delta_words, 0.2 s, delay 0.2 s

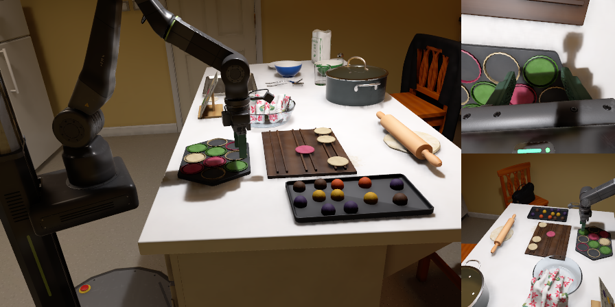R -3 435 965, 0 100 0, 15 0 -99, 68. Base. Camera 503, -3 42 91, 100 7 0

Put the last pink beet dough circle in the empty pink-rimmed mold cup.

R right 53 up 11 away 17 ccw 16 B500500500
